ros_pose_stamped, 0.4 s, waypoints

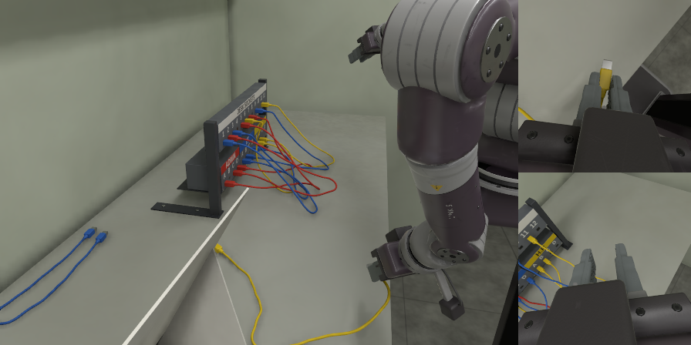R 318 -525 354, 55 -64 -53, -76 -65 0, 28. L 220 187 97, 35 -55 -76, -85 -53 0, 14. Base. Camera 268 817 563, 24 -88 -41, -97 -26 -1
right_pose: {position: {x: 0.3183, y: -0.5245, z: 0.3542}, orientation: {x: 0.794, y: -0.365, z: 0.442, w: 0.203}}
right_gripper: {position: 0.0276}
left_pose: {position: {x: 0.2195, y: 0.1868, z: 0.0970}, orientation: {x: 0.820, y: -0.455, z: 0.305, w: 0.167}}
left_gripper: {position: 0.0136}
base: {forward: 0.0000, left: 0.0000, turn_left: 0.000}

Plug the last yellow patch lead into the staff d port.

right_pose: {position: {x: 0.3171, y: -0.5238, z: 0.3550}, orientation: {x: 0.794, y: -0.365, z: 0.441, w: 0.203}}
left_pose: {position: {x: 0.2185, y: 0.1875, z: 0.0972}, orientation: {x: 0.820, y: -0.455, z: 0.305, w: 0.167}}
left_gripper: {position: 0.0000}
base: {forward: -0.0542, left: 0.0244, turn_left: 0.000}
